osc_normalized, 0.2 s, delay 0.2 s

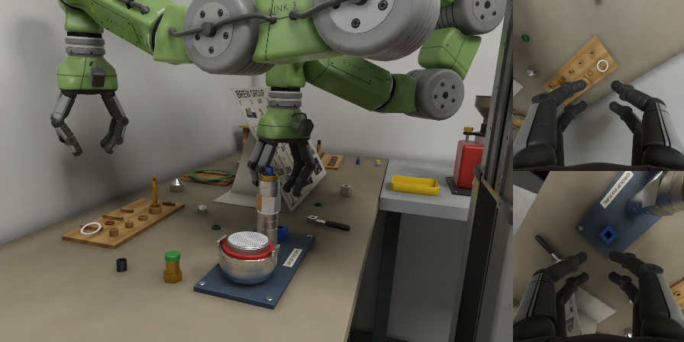R 261 -67 90, 0 0 -100, 71 71 0, 31, tips 18 -23 146, 18 24 147, -18 24 147, -18 -24 147. L 566 77 166, 6 -6 -100, 62 79 -1, 36, tips 18 26 147, 18 -26 147, -18 -26 147, -18 26 147. Base. Camera 58 625 287, 33 -92 -22, -94 -35 3

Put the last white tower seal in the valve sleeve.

[-0.002, 0.001, 0.001, 0.000, 0.000, 0.000, 0.50, 0.000, 0.000, 0.000, 0.000, 0.000, 0.000, 0.000, 0.000, 0.000, 0.000, 0.000, 0.000, 0.002, 0.005, -0.084, -0.059, -0.036, -0.218, 0.43, 0.000, 0.000, 0.000, 0.000, 0.000, 0.000, 0.000, 0.000, 0.000, 0.000, 0.000, 0.000, 0.000, 0.000, 0.000]
